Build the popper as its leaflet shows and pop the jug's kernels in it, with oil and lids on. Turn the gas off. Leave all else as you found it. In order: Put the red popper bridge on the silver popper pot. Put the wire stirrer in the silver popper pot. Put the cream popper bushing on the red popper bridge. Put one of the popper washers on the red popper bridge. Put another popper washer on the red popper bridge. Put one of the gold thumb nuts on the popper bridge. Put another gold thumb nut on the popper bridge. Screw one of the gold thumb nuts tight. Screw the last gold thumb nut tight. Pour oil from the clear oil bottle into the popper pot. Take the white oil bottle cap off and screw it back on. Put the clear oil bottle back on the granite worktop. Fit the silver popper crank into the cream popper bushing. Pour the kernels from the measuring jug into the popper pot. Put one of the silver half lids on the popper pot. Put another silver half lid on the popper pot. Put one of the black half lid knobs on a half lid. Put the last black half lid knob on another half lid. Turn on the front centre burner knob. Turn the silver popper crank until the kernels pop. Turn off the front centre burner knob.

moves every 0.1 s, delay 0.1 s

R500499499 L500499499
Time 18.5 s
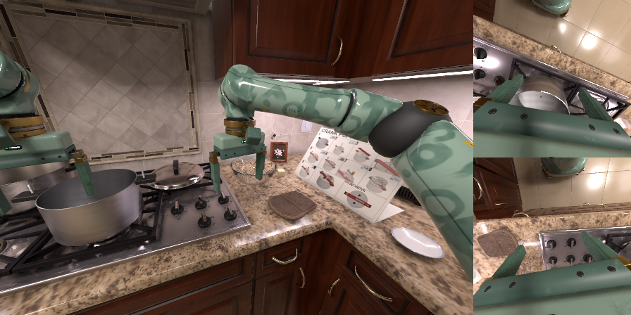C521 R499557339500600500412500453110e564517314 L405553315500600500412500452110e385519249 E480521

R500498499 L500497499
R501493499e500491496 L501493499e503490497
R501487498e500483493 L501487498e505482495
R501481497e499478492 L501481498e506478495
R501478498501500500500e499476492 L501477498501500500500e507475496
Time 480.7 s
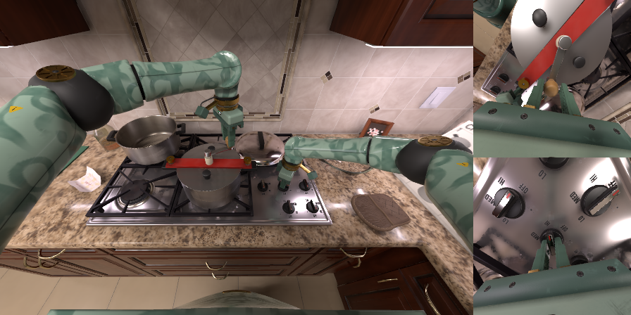C545 R548648349500600500449500414013e588558300 L486591357500600500433500575031e435532307 E500545

L472500521500449500500
L470500514500451500500
L469499508500453500500e483489497
L469499502500455500500
L470499498500457500500
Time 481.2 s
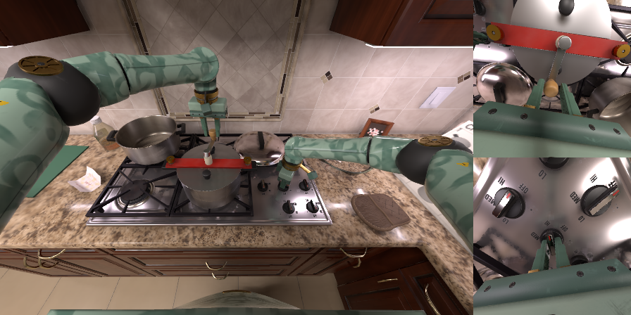C545 R548648349500600500449500414013e588558300 L470591364500600500400500494031e428527306 E500545

L474500494500461500500e473493494
L477499491500463501500e475494494
L481500489500467501500e479491493
L484500488500470500500e480492493
L487499488499474500500e481496493
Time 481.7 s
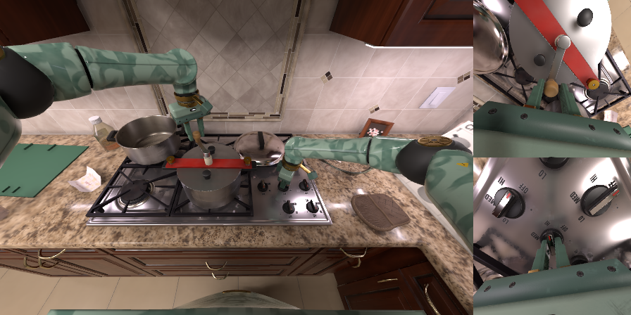C545 R548648349500600500449500414013e588558300 L459592359500600501425500434031e416523302 E500545

L490499489499478500500
L493499491500483500500
L495500492500486500500
L497500494499491500500
L498500496499494500500
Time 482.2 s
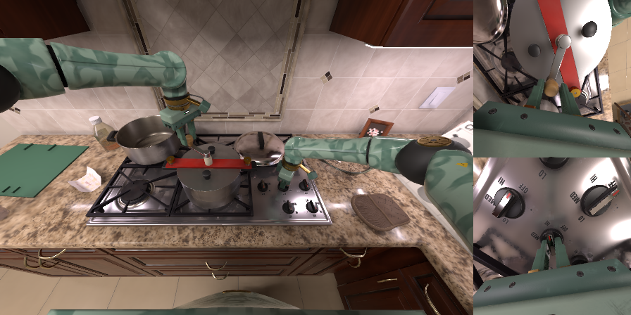C545 R548648349500600500449500414013e588558300 L455592355500600500448500415031e410521300 E500545

hold
hold
hold
hold
hold
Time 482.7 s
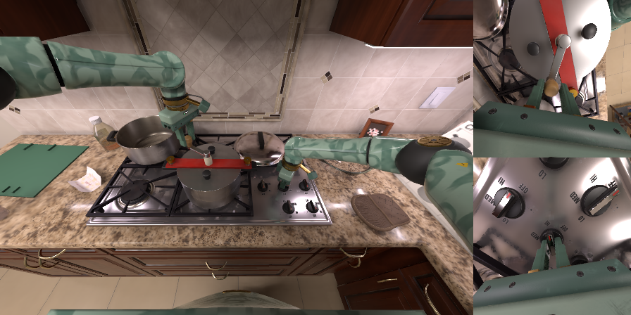C545 R548648349500600500449500414013e588558300 L454592354500600500450500414031e410521300 E500545

hold
hold
hold
hold
hold
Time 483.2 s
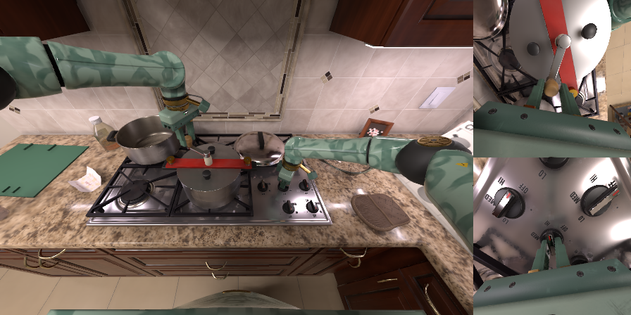C545 R548648349500600500449500414013e588558300 L454592354500600500450500414031e410521300 E500545

L501499499
L501499500500501500500
L502500501500503500500
L503500503500506500500
L505499505500509500500
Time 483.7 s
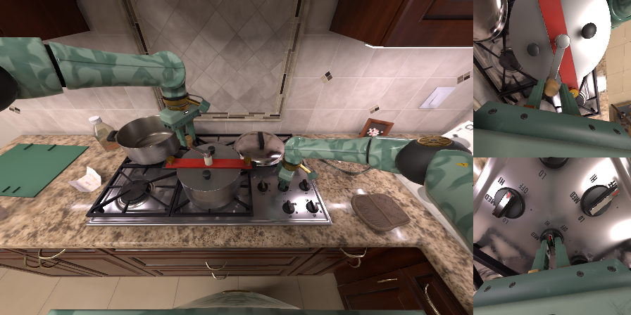C545 R548648349500600500449500414013e588558300 L455592355500600500446500416031e410521300 E500545

L507499507500514500500
L509500509501518500500
L511500511501522500500
L514499512500526500500
L518500511500529500500
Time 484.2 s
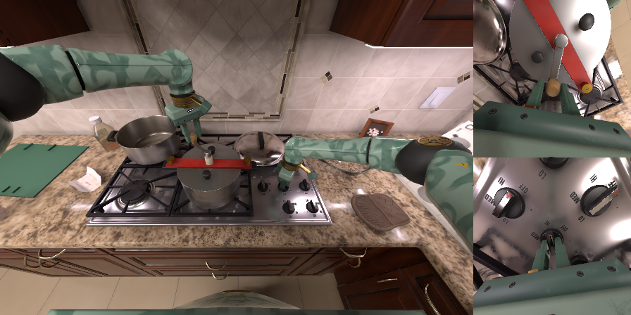C545 R548648349500600500449500414013e588558300 L460592360500600500420500440031e416526303 E500545

L522500511501533500500
L524500509501537500500
L527500506501540500500
L530500501500542500500
L532499496500545501500
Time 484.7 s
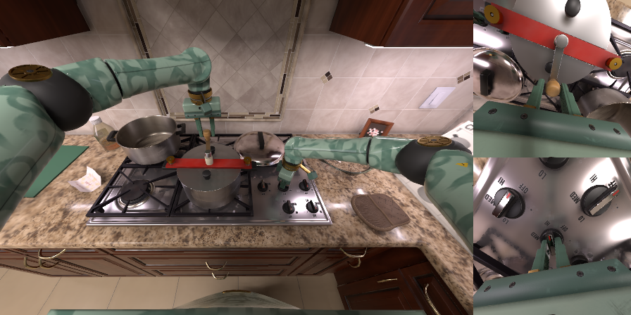C545 R548648349500600500449500414013e588558300 L473592364500600499400500505031e429533307 E500545

L532499491501548500500e517504502
L531500485501549500500
L528500479500551500500
L525500473500553500500
L519500469500554500500
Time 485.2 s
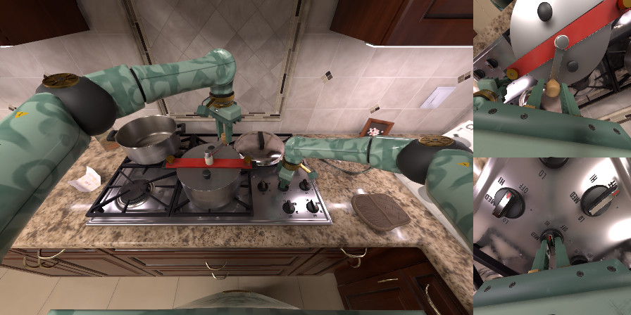C545 R548648349500600500449500414013e588558300 L488591355500600500445500583031e434535307 E500545

L513500465500554500500
L506500463500555500500
L498500462499555500500
L490500464499554501500
L484501466499554501500
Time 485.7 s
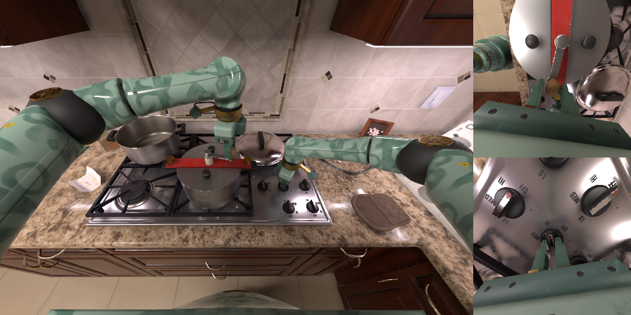C545 R548648349500600500449500414013e588558300 L489591336500600501542499591031e424541307 E500545

L478501471499553500500
L473500476499552500500
L470500482499550501500
L469501489499548501500
L470501495499546501500
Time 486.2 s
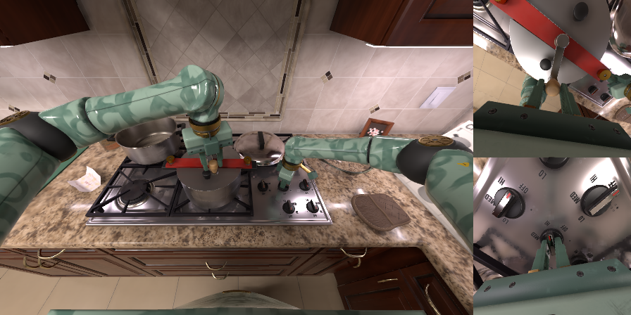C545 R548648349500600500449500414013e588558300 L475591325501600501598499519031e408549303 E500545

L470500500499544501500
L472500504499541501500
L475500507500538500500e488517491
L479500510500534500500e489512492
L482500511500532500500e493505495
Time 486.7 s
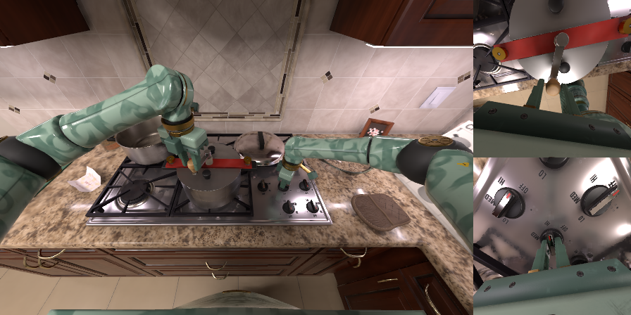C545 R548648349500600500449500414013e588558300 L461591327501600500585499448031e399557298 E500545

L486500512500528501500e495501497
L489500511500524501500e496499498
L492499510501520500500e499502499
L494499509501516500500e499502499
L496500507500511500500e499498500
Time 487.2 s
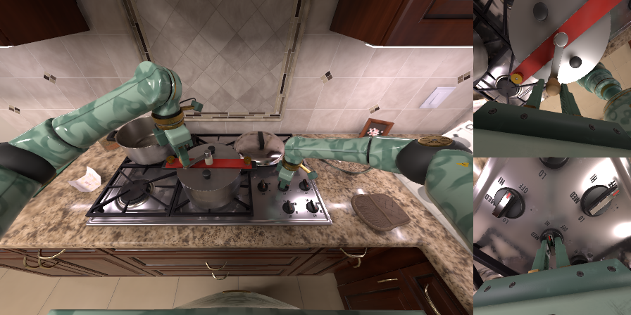C545 R548648349500600500449500414013e588558300 L455591333500600500556500417031e397558296 E500545

L498500504500507500500e499496500
Le499497500
L501499499500499500500
L502499497500494500500
L504499494500490500500
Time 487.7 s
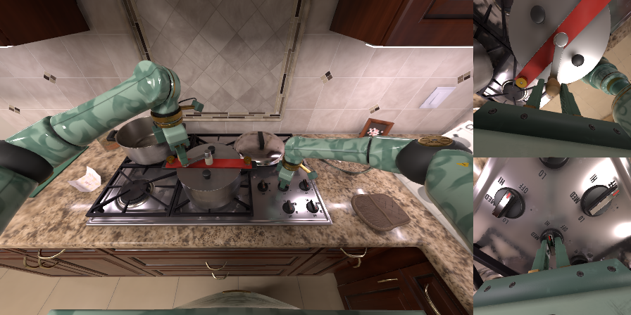C545 R548648349500600500449500414013e588558300 L455591334500600500553500416031e397556296 E500545

L507500492500486500500
L509500490500482500500
L511500489500478500500
L514500488500474500500
L518499488500471500500
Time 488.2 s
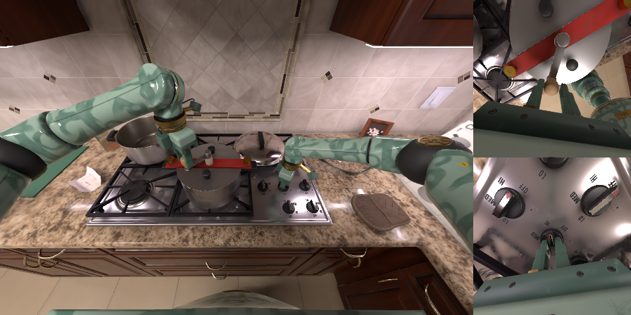C545 R548648349500600500449500414013e588558300 L460591328500600500580500440031e397552297 E500545

L521499489499467500500
L524500491499464500500
L527500494500461500500
L529499498500458500500
L531499502500454500500e526486511
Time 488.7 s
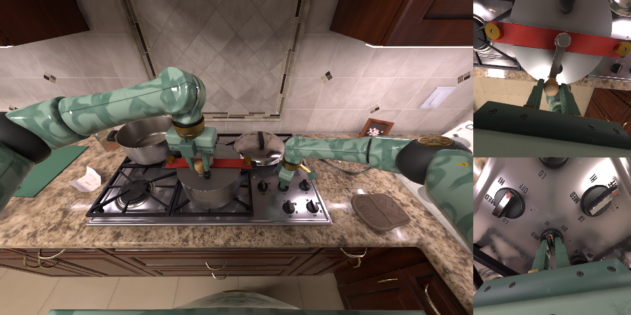C545 R548648349500600500449500414013e588558300 L472592325500600500600500505031e405544302 E500545

L532499508500452500500e530490511
L532499514500450500500e532489510
L529499521500449500500
L525500526501447500500
L519499531501446500500
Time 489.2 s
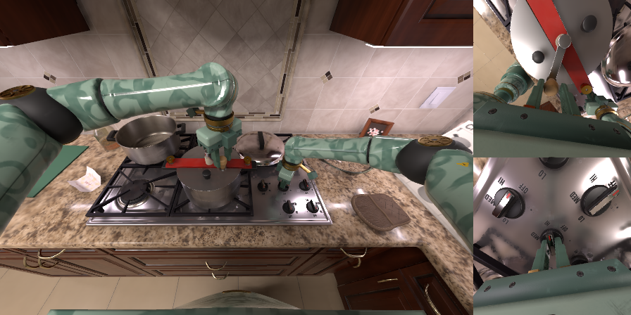C545 R548648349500600500449500414013e588558300 L488591333499600499556501583031e422537306 E500545

L513499535501446499500
L506499537501445499500
L499499538501444500500
L491499536501445500500
L484499534501446500500
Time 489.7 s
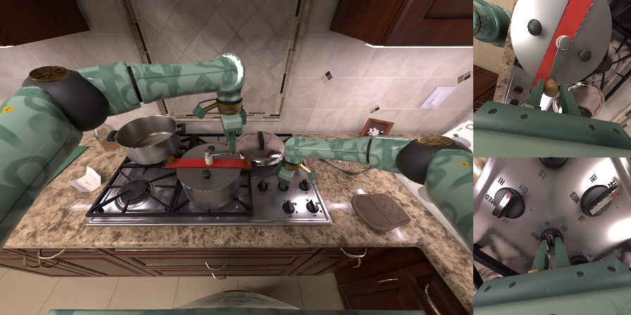C545 R548648349500600500449500414013e588558300 L490591352500600499458500591031e434532307 E500545

L477499529501447500500
L473500524501448500500
L471500518501450500500
L469499512500451500500
L469499506500454500500e482488496
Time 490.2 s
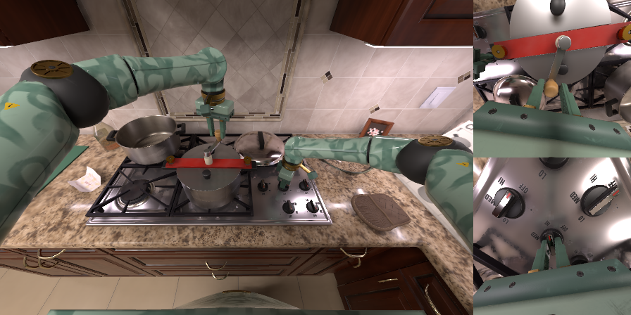C545 R548648349500600500449500414013e588558300 L475591364500600500402500519031e432530307 E500545

L470500500500456500500e478487495
L472499495500458500500e473492495
L475499492500462500500e473493494
L479500490500466500500
L482500488500468500500
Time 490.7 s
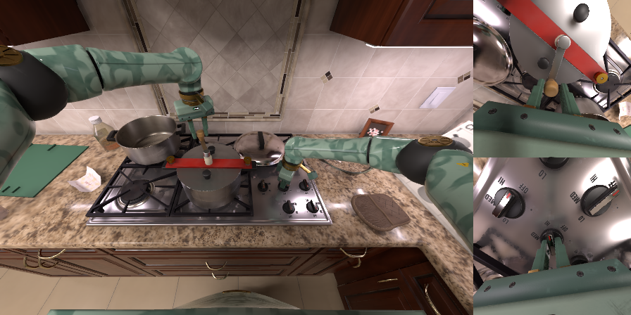C545 R548648349500600500449500414013e588558300 L461592361500600500415500448031e419524304 E500545

L486499488499472500500e480494492
L489499488499476500500e482499494
L491500489499480500500e488495495
L494500491500484500500e491493495
L496500493500489500500
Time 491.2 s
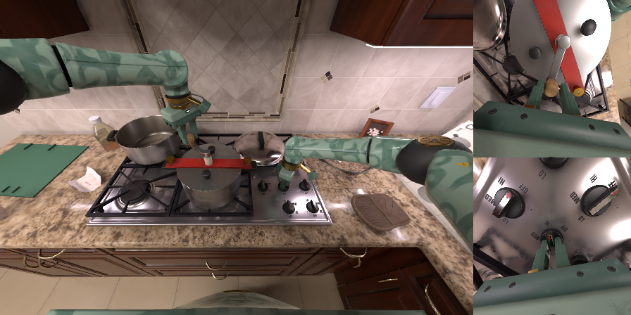C545 R548648349500600500449500414013e588558300 L455592356500600500444500417031e411521300 E500545

L498499496500493500500
L499499498499496500500
hold
L500500499500500501500
hold
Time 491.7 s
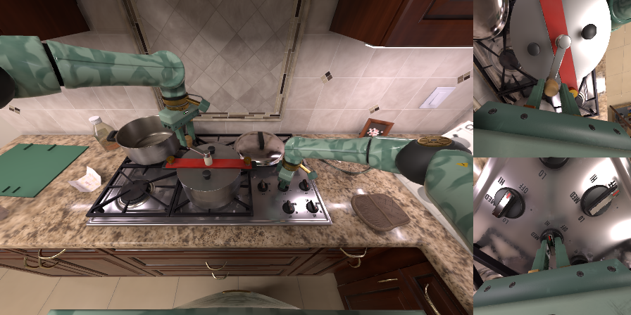C545 R548648349500600500449500414013e588558300 L454592354500600500450500413031e410520300 E500545

hold
hold
hold
hold
hold
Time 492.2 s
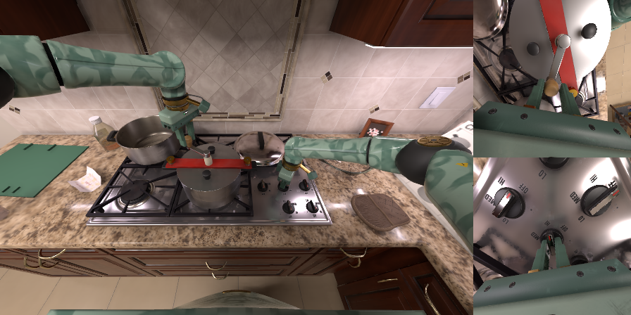C545 R548648349500600500449500414013e588558300 L454592354500600500450500414031e410520300 E500545

hold
hold
hold
hold
L502500501500502500500
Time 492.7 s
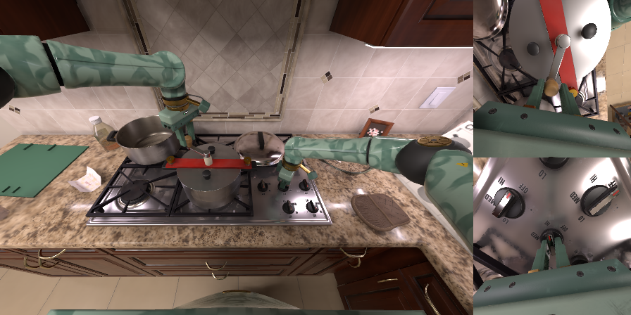C545 R548648349500600500449500414013e588558300 L454592354500600500450500414031e410520300 E500545

L503500502500504500500
L504499504500508500500
L505499506500511500500
L508499508500516500500
L510500510500520500500
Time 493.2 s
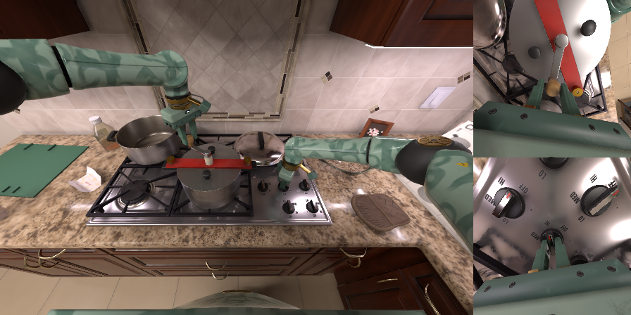C545 R548648349500600500449500414013e588558300 L456592357500600500435500424031e413523301 E500545

L513500512500524500500
L516500512501528500500
L520500511501531500500
L523500509500534500500
L526499507500538500500
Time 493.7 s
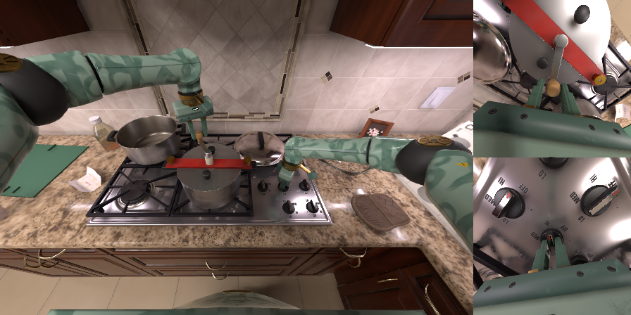C545 R548648349500600500449500414013e588558300 L465592363500600500406500467031e423529305 E500545

L528499504501541500500
L531500499501544500500
L532500494500547500500
L532500488500549500500e515504501
L530500482501550500500
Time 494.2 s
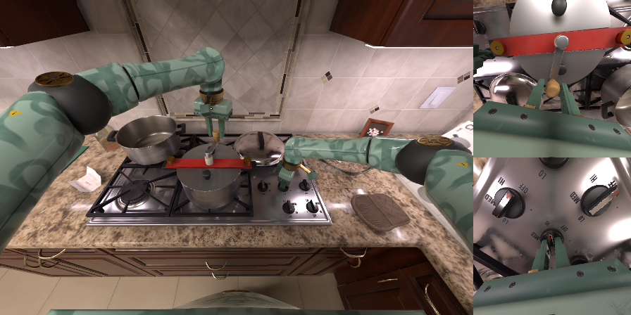C545 R548648349500600500449500414013e588558300 L481592361500600500412500548031e433534307 E500545

L527499476500552500500
L522500471500553500500
L516500467500554500500
L509500464500554500500
L501500463499554500500
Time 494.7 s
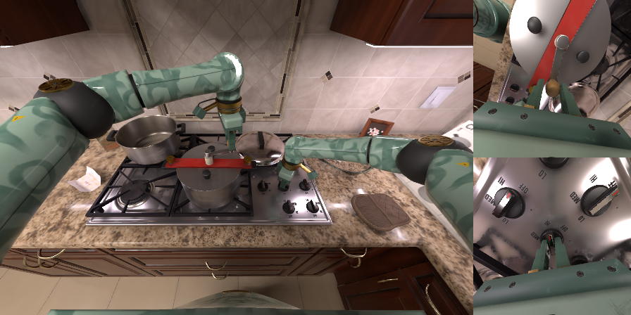C545 R548648349500600500449500414013e588558300 L491591346500600501492499600031e430537308 E500545

L495501462499555500500
L487500465499554501500
L481500468499554501500
L475501473499553500500
L471501479499552500500
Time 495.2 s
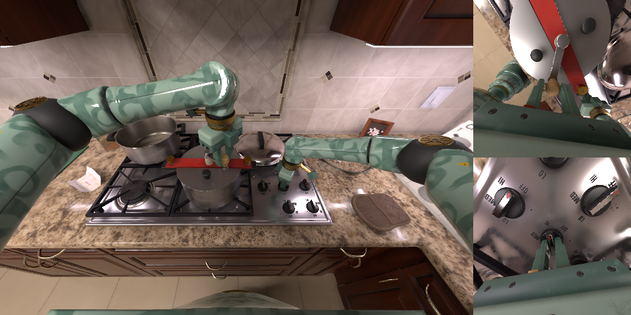C545 R548648349500600500449500414013e588558300 L484591328501600501580499560031e415545305 E500545

L469500486499549501500
L469500491499548501500
L470501497499544501500
L471501502500542501500e481518489
L474500506500540501500e485518490
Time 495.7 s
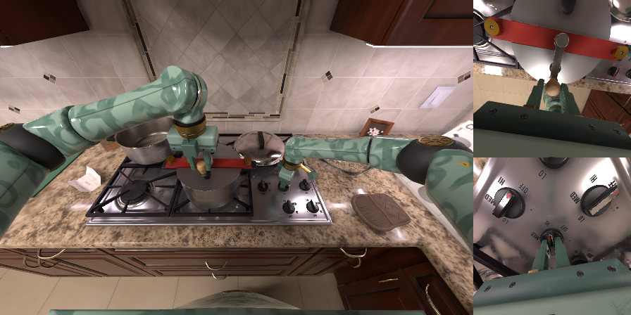C545 R548648349500600500449500414013e588558300 L467591325500600501598500479031e402554300 E500545

L477500509500537500500e489514492
L480500511499533500500e490505494
L484500512500529501500e493502496
L487499512500526501500e495499497
L490500511500522500500e497500498
